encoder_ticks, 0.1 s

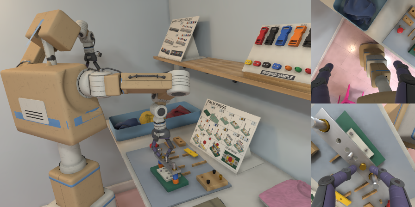R joints 86 62 -116 122 -65 -17 43, 265 -365 884, 0 0 -100, -24 97 0, 26, tips 0 -21 146, 0 21 147. L joints 139 12 -112 87 -84 48 -111, 377 159 1237, 0 0 -100, 0 -100 0, 126, tips 0 75 146, 0 -74 147. Torso joints 588. Base. Camera -624 -977 1497, 78 55 -30, 54 -83 -10
3021,2753,731,3438,1310,1850,2539,26,0,-21,146,0,21,147,3632,2179,776,3040,1092,2592,782,126,0,75,146,0,-74,147,588,0,0,2048

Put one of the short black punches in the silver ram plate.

3054,2762,745,3469,1272,1872,2567,26,0,-22,146,0,21,147,3632,2179,776,3041,1092,2592,782,126,0,75,146,0,-74,147,588,0,0,2048
